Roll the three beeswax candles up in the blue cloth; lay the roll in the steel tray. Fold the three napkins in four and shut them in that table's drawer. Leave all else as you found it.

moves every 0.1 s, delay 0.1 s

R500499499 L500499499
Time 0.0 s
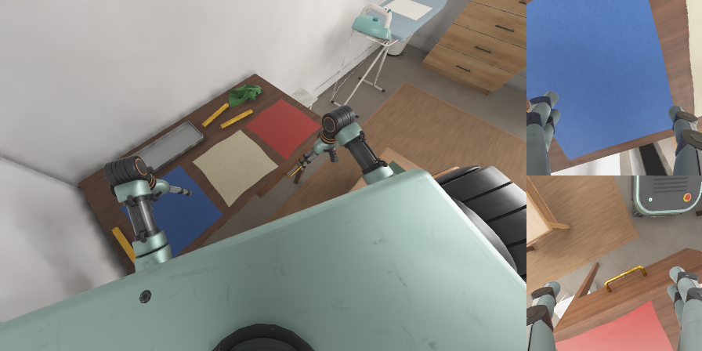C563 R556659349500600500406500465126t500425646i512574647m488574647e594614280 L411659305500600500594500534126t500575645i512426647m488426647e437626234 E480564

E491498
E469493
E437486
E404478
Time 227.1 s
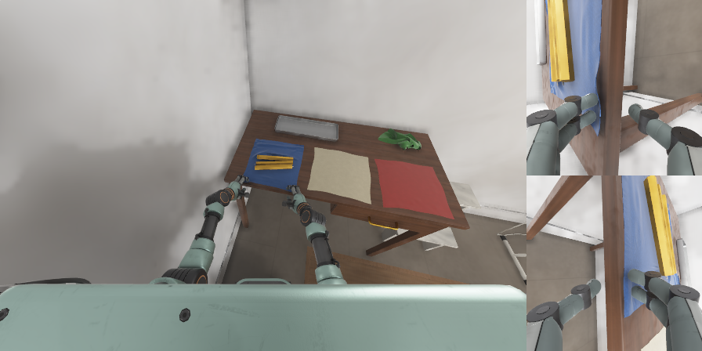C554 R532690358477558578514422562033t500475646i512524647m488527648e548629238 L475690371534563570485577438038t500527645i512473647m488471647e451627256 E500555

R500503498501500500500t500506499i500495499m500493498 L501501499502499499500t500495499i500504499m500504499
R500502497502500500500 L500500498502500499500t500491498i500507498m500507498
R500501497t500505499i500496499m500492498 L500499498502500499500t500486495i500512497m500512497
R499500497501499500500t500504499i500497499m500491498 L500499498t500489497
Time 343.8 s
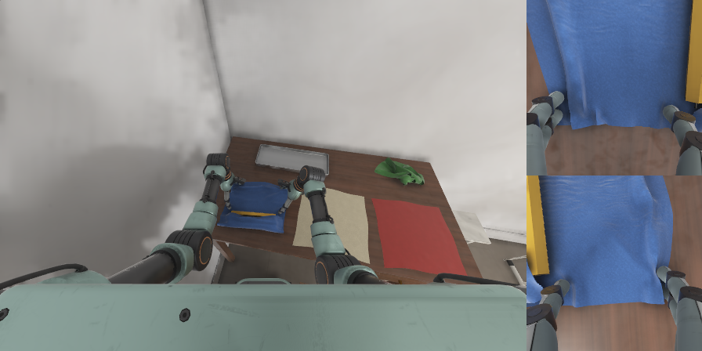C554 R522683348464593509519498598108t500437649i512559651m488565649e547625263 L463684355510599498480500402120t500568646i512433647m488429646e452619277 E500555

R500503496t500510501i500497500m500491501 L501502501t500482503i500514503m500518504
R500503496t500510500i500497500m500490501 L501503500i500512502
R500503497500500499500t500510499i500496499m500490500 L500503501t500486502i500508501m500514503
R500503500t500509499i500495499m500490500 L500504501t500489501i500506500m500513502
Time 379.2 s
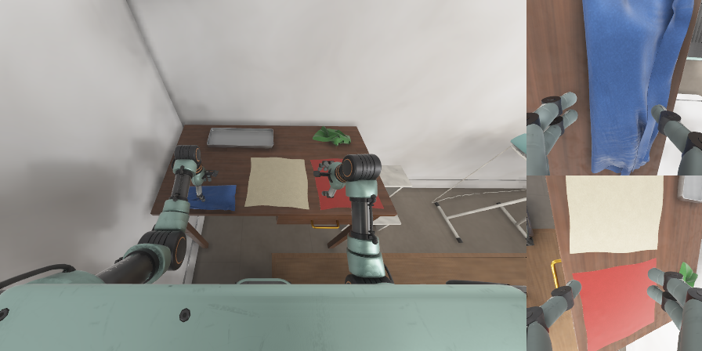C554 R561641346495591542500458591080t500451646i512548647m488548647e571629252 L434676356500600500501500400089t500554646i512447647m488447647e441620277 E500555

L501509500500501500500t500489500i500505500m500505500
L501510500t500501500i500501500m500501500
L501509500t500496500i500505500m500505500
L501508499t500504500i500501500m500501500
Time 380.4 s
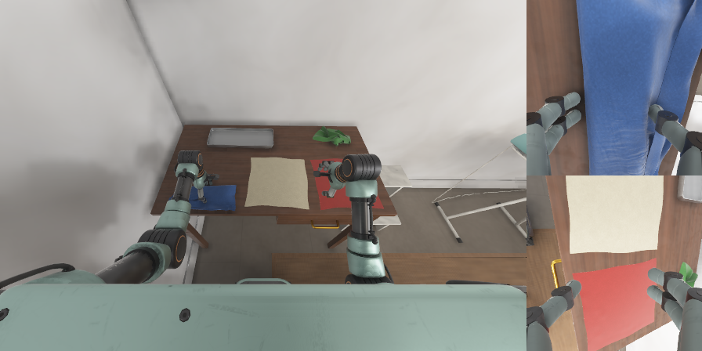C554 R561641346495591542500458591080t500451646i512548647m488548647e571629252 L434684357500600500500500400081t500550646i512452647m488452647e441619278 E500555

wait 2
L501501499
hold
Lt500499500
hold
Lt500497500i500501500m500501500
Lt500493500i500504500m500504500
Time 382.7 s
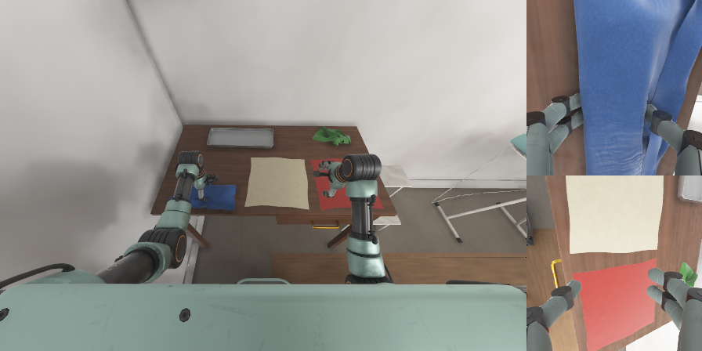C555 R561641346495591542500458591080t500451646i512548647m488548647e571629252 L434684357500600500500500400065t500542645i512460647m488460647e441619278 E500555

hold
Li500508499
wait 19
L501498499
L501496499
L502495499
L502495499
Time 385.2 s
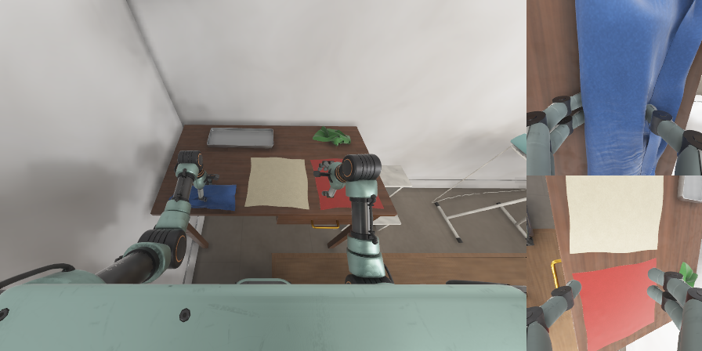C555 R561641346495591542500458591080t500451646i512548647m488548647e571629252 L434683357500600500500500400065t500542645i512460647m488461647e441620277 E500555

L502495498
L501494498
L501493499
L501492499
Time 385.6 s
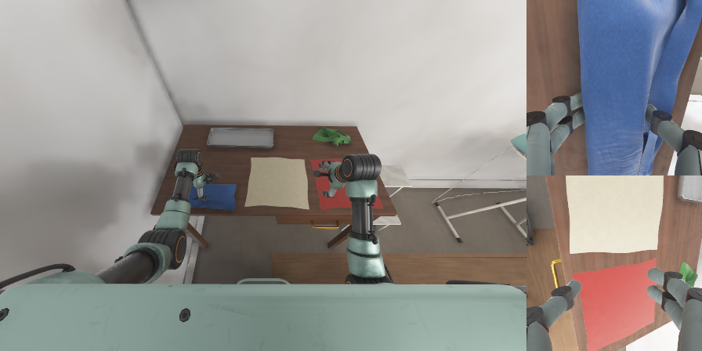C555 R561641346495591542500458591080t500451646i512548647m488548647e571629252 L434681357500600500500500400065t500542645i512460647m488461647e441620277 E500555

L501492499
L501492499
L502492499
L502491500
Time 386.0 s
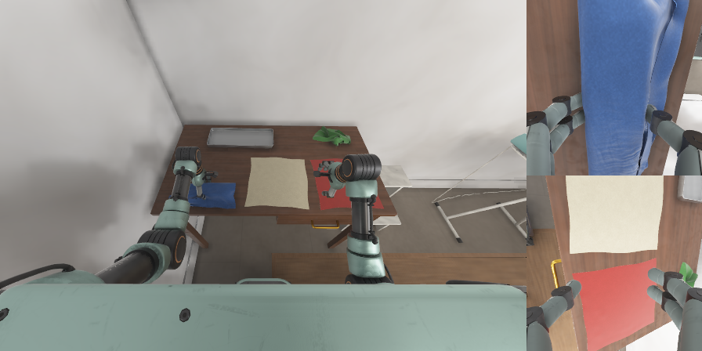C555 R561641346495591542500458591080t500451646i512548647m488548647e571629252 L434678357500600500500500400065t500542645i512460647m488461647e440620277 E500555

L502490500
L501489500
L501488501
L501487501
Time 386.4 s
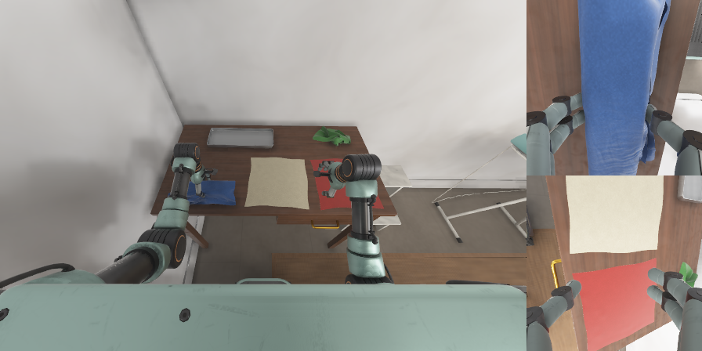C555 R561641346495591542500458591080t500451646i512548647m488548647e571629252 L434673357500600500500500400065t500542645i512460647m488461647e440619278 E500555

L502486501
L502486502
L502486502
L501486502
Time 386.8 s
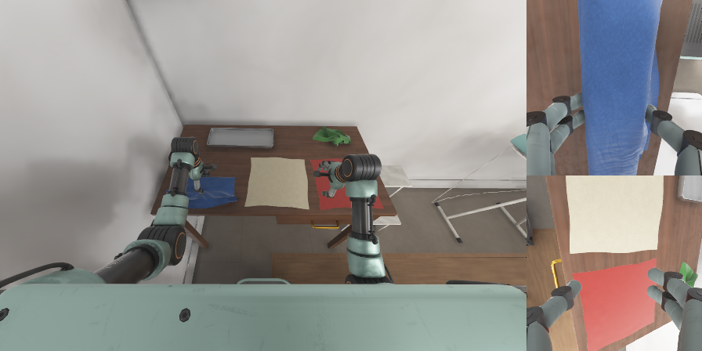C555 R561641346495591542500458591080t500451646i512548647m488548647e571629252 L434667359500600500500500400065t500542645i512460647m488461647e440618280 E500555

L501486502
L501486502
L501486502
L502487502
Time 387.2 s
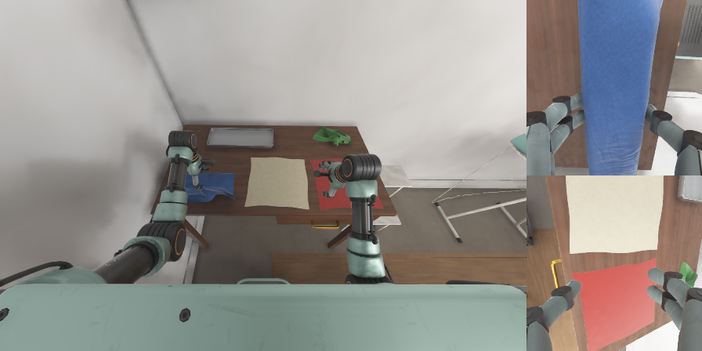C555 R561641346495591542500458591080t500451646i512548647m488548647e571629252 L434661360500600500500500400065t500542645i512460647m488461647e440617282 E500555

L502488502
L502489502
L501489502
L501491501
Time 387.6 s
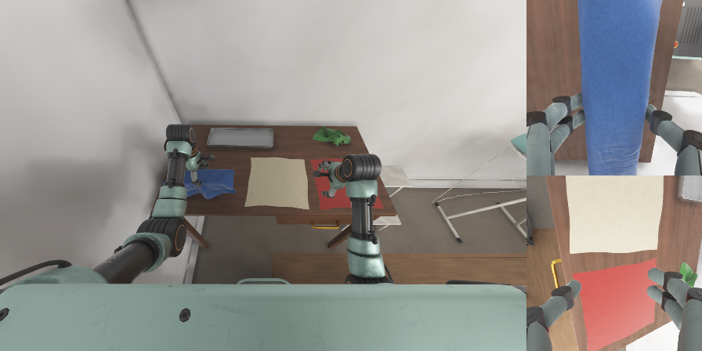C555 R561641346495591542500458591080t500451646i512548647m488548647e571629252 L434656361500600500500500400065t500542645i512460647m488461647e440615284 E500555

L502492500
L502494500
L502495501
L501497500
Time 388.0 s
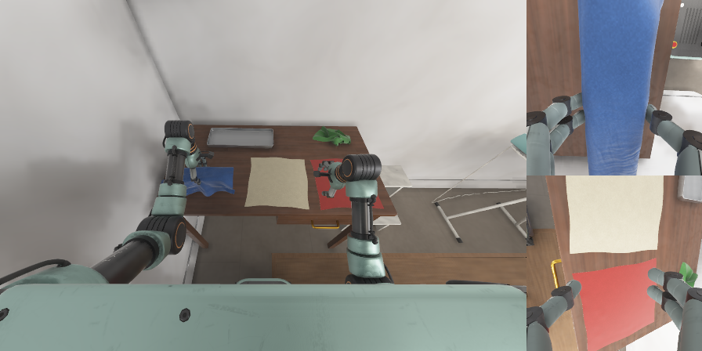C555 R561641346495591542500458591080t500451646i512548647m488548647e571629252 L434653362500600500500500400065t500542645i512460647m488461647e440615285 E500555

hold
hold
hold
hold
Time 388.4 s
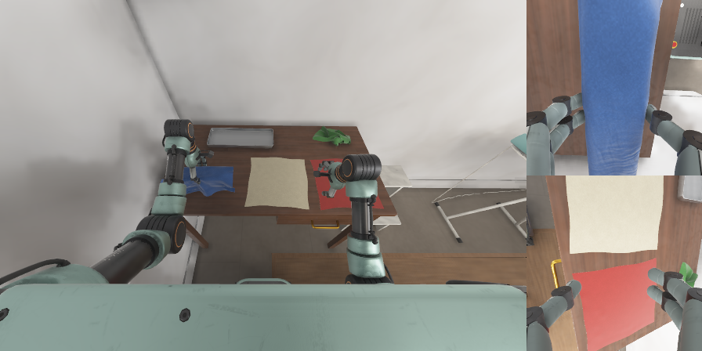C555 R561641346495591542500458591080t500451646i512548647m488548647e571629252 L434653362500600500500500400065t500542645i512460647m488461647e440615285 E500555

L502499499
hold
hold
hold
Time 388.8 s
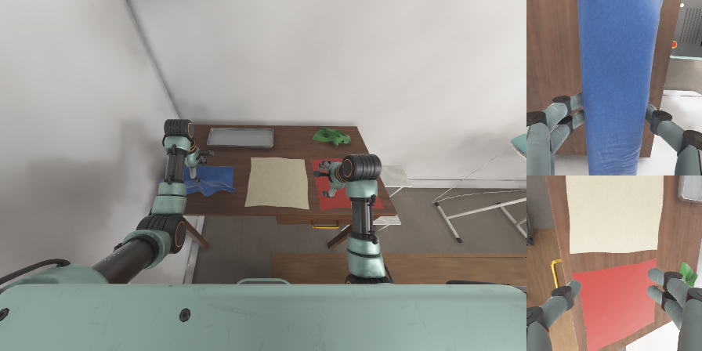C555 R561641346495591542500458591080t500451646i512548647m488548647e571629252 L434653362500600500500500400065t500542645i512460647m488461647e440614285 E500555

hold
hold
hold
B502499500
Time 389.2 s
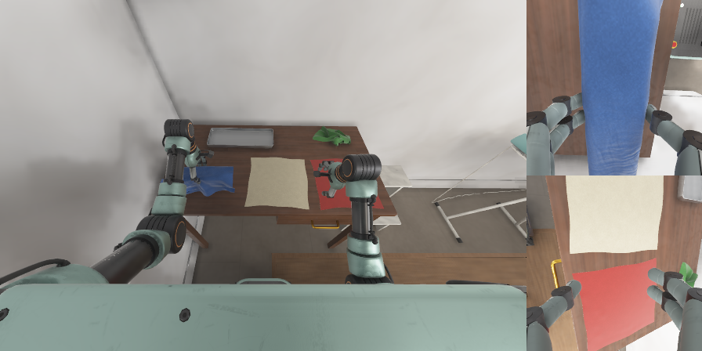C555 R561641346495591542500458591080t500451646i512548647m488548647e571629252 L434653362500600500500500400065t500542645i512460647m488461647e440614285 E500555

B504498500
B505498500
B506497500
B507497500
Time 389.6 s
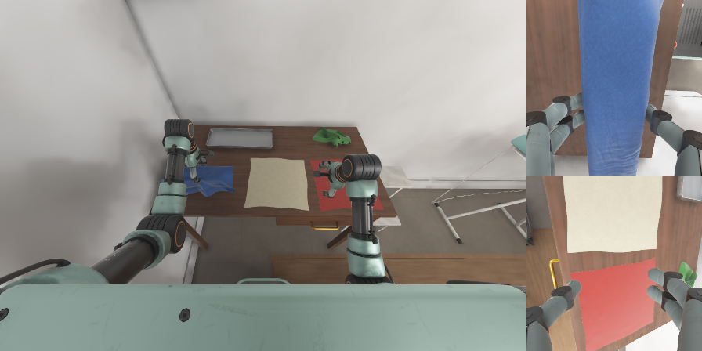C555 R561641346495591542500458591080t500451646i512548647m488548647e571629251 L434653362500600500500500400065t500542645i512460647m488461647e440614285 E500555

B508496500
B508496500
B509496500
B509496500
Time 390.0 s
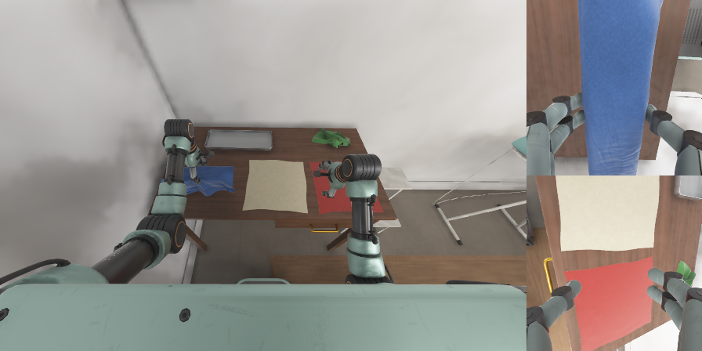C555 R561641346495591542500458591080t500451646i512548647m488548647e571629252 L434653362500600500500500400065t500542645i512460647m488461647e440614285 E500555

B509496500
B509496500
B509496500
B508497500
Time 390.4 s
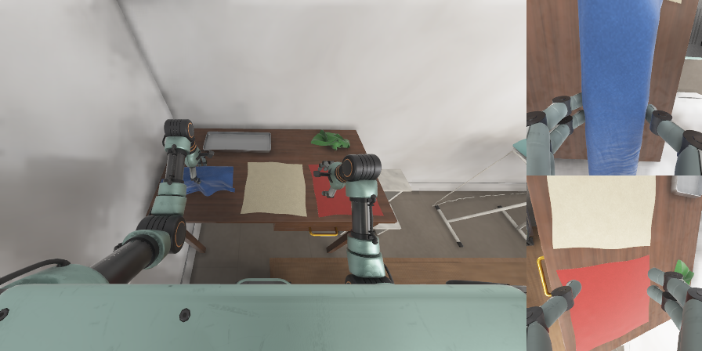C555 R561641346495591542500458591080t500451646i512548647m488548647e571629252 L434653362500600500500500400065t500542645i512460647m488461647e440614285 E500555

B506497500
B505497500
B504498500
B503499500
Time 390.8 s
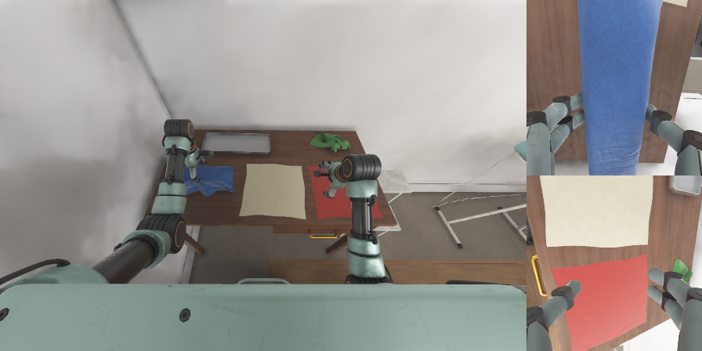C555 R561641346495591542500458591080t500451646i512548647m488548647e571629252 L434653362500600500500500400065t500542645i512460647m488461647e440615285 E500555

hold
B501500500
B502499500
B503499500
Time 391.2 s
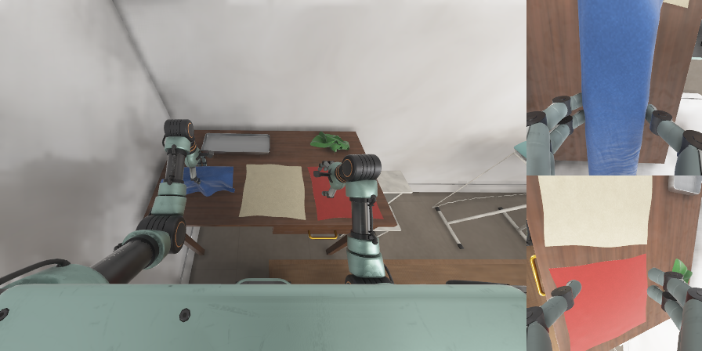C554 R561641346495591542500458591080t500451646i512548647m488548647e571629252 L434653362500600500500500400065t500542645i512460647m488461647e440615285 E500555

B504498501
R504502500 B506497500
B507497500
B508497500
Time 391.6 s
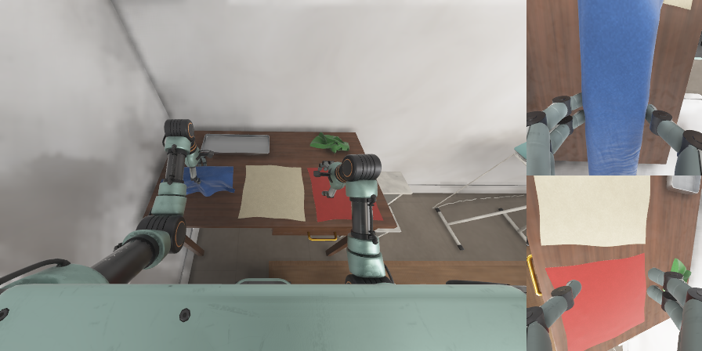C554 R561641346495591542500458591080t500451646i512548647m488548647e571629252 L434653362500600500500500400065t500542645i512460647m488461647e440614285 E500555

B508496500
B509496500
B509496500
B509496500
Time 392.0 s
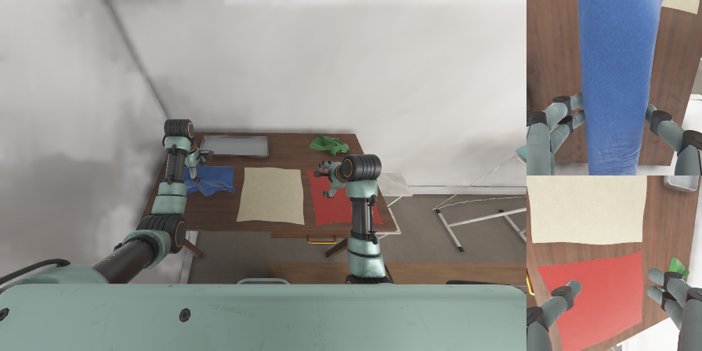C555 R561641346495591542500458591080t500451646i512548647m488548647e571629252 L434653362500600500500500400065t500542645i512460647m488461647e440614285 E500555

B509496500
B508496500
B507496500
B507497500
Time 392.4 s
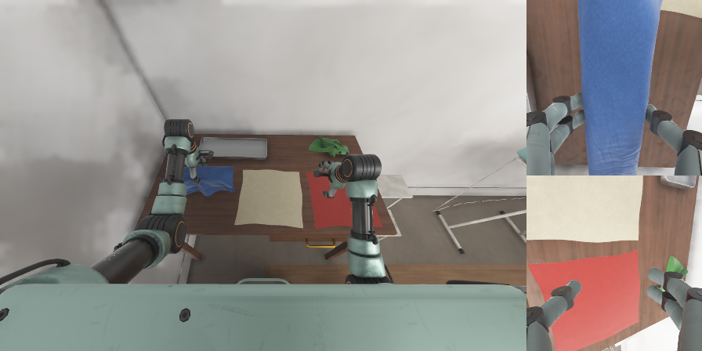C555 R561641346495591542500458591080t500451646i512548647m488548647e571629251 L434653362500600500500500400065t500542645i512460647m488461647e440614284 E500555

B506498500
B504498500
B503499500
hold
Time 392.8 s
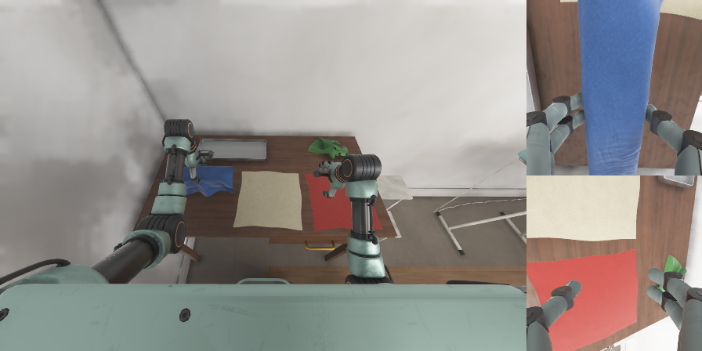C555 R561641346495591542500458591080t500451646i512548647m488548647e571629251 L434653362500600500500500400065t500542645i512460647m488461647e440614285 E500555

B501500500
B501499500
B503498500
B504498500
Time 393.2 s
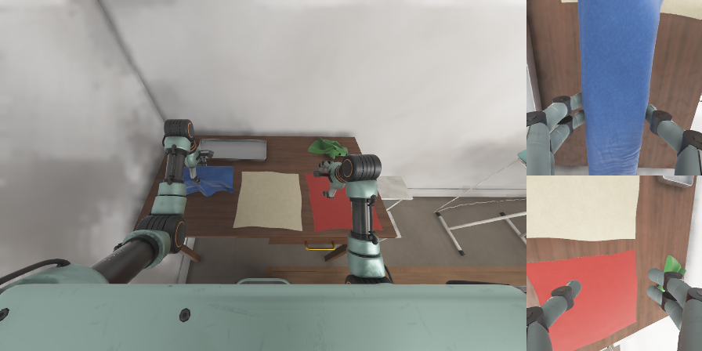C554 R561641346495591542500458591080t500451646i512548647m488548647e571629252 L434653362500600500500500400065t500542645i512460647m488461647e440615285 E500555

B506497501
B507497501
B508496500
B509496500
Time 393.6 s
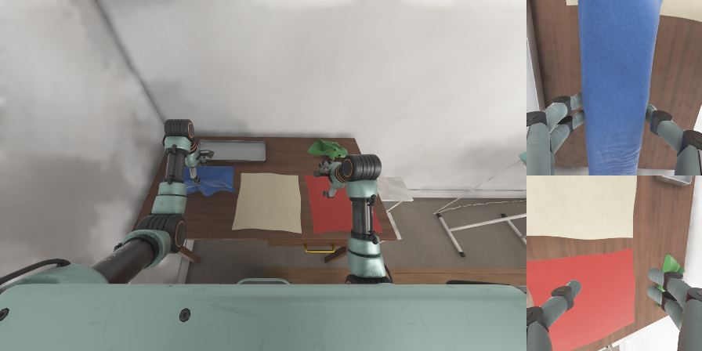C555 R561641346495591542500458591080t500451646i512548647m488548647e571629252 L434653362500600500500500400065t500542645i512460647m488461647e440614285 E500555

B509496500
B509496500
B509496500
B509496500
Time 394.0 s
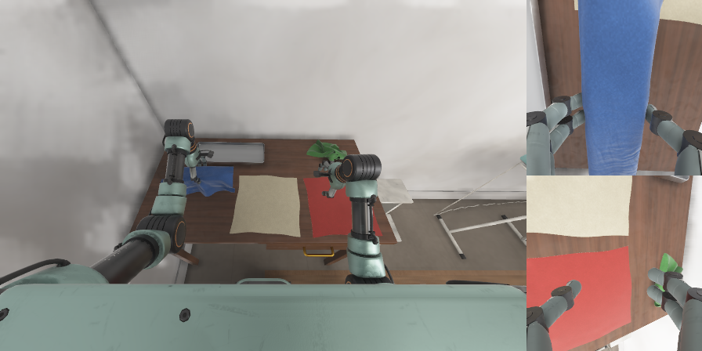C555 R561641346495591542500458591080t500451646i512548647m488548647e571629252 L434653362500600500500500400065t500542645i512460647m488461647e440614285 E500555

B508496500
B507497500
B506497500
B506498500
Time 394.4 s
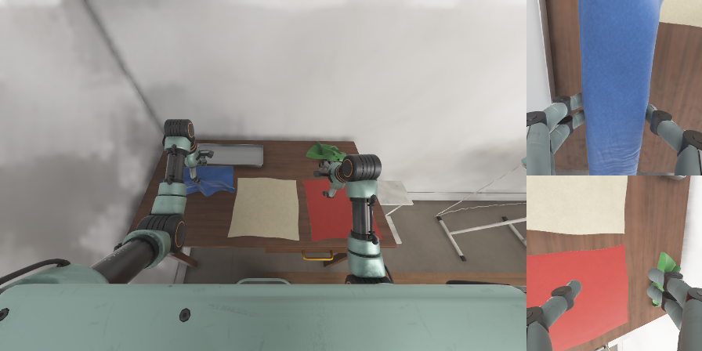C555 R561641346495591542500458591080t500451646i512548647m488548647e571629251 L434653362500600500500500400065t500542645i512460647m488461647e440614285 E500555

B505498500
hold
hold
B501499500
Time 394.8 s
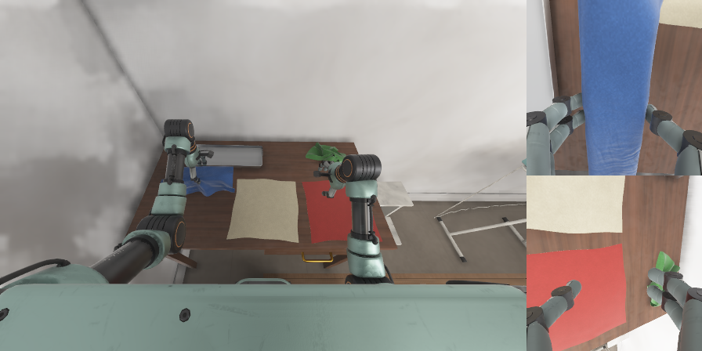C555 R561641345495591542500458591080t500451646i512548647m488548647e571629251 L434653362500600500500500400065t500542645i512460647m488461647e440614285 E500555

B502499500
B503499500
B505498500
B506497500
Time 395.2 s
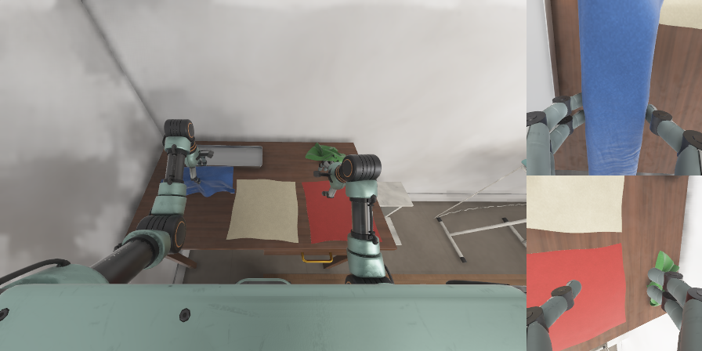C554 R561641346495591542500458591080t500451646i512548647m488548647e571629252 L434653362500600500500500400065t500542645i512460647m488461647e440614286 E500555

B507497500
B508496500
B509496500
B509496500
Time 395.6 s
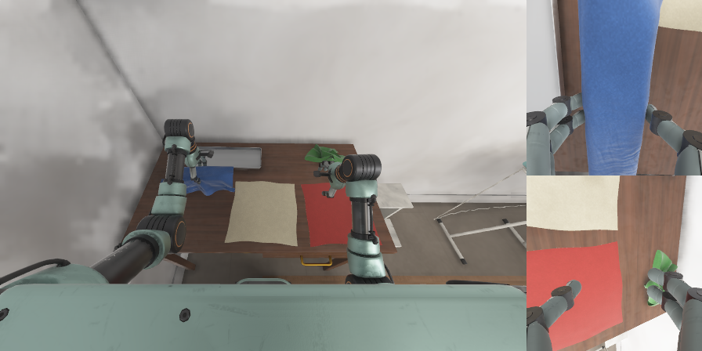C555 R561641346495591542500458591080t500451646i512548647m488548647e571629251 L434653362500600500500500400065t500542645i512460647m488461647e440614285 E500555

B509496500
B509496500
B509496500
B508496500
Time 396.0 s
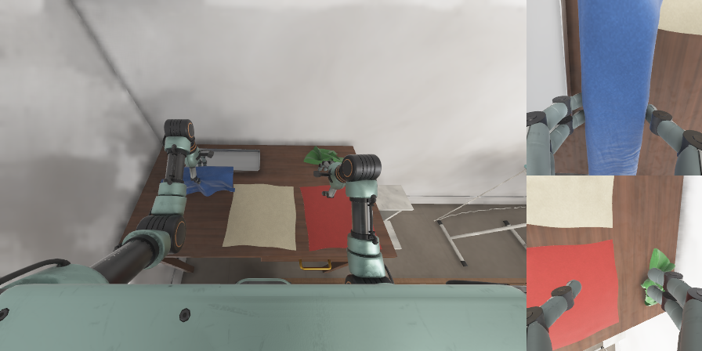C555 R561641346495591542500458591080t500451646i512548647m488548647e571629252 L434653362500600500500500400065t500542645i512460647m488461647e440614285 E500555

B507497501
B506497500
B505498500
B504498500
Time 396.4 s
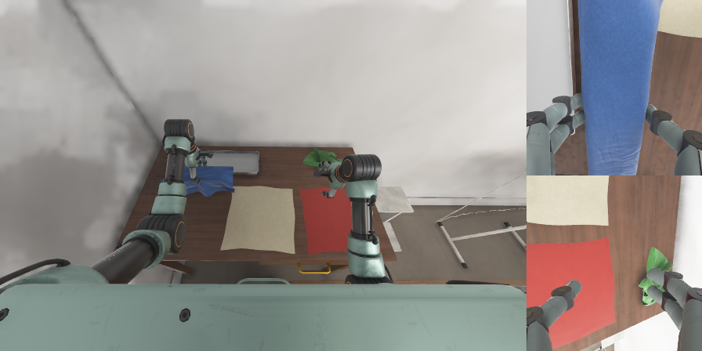C555 R561641346495591542500458591080t500451646i512548647m488548647e571629251 L434653362500600500500500400065t500542645i512460647m488461647e440614285 E500555

B503499500
hold
hold
B502499500
